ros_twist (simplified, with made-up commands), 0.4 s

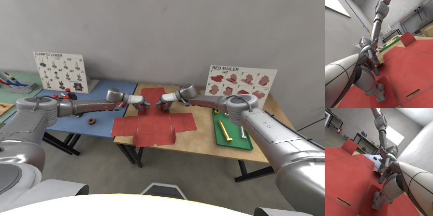R 652 74 37, -7 40 -91, -17 90 40, 15, tips 16 28 123, 18 71 124, 7 47 80, -11 43 71. L 631 183 37, 7 -40 -91, -17 90 -41, 14, tips 16 -29 122, 18 -71 123, 7 -47 80, -11 -44 71. Base. Head 6 50. Camera 135 10 669, 64 7 -77, 11 -99 0

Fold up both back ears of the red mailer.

right_twist: {linear: {x: -0.007, y: -0.084, z: 0.128}, angular: {x: 0.03, y: 0.00, z: 0.00}}
right_gripper: {position: 0.013}
right_thumb: {thumb_x: 0.002, thumb_y: 0.004, thumb_z: -0.004}
right_index: {index_x: 0.000, index_y: 0.000, index_z: 0.000}
right_middle: {middle_x: 0.000, middle_y: 0.000, middle_z: 0.000}
right_ring: {ring_x: 0.000, ring_y: 0.000, ring_z: 0.000}
left_twist: {linear: {x: -0.036, y: 0.076, z: 0.129}, angular: {x: -0.01, y: -0.01, z: 0.00}}
left_gripper: {position: 0.014}
left_thumb: {thumb_x: 0.000, thumb_y: 0.000, thumb_z: 0.000}
left_index: {index_x: 0.000, index_y: 0.000, index_z: 0.000}
left_middle: {middle_x: 0.000, middle_y: 0.000, middle_z: 0.000}
left_ring: {ring_x: 0.000, ring_y: 0.000, ring_z: 0.000}
cmd_vel: {linear: {x: 0.000, y: 0.000}, angular: {z: 0.000}}
head: {pan: 0.00, tilt: 0.00}
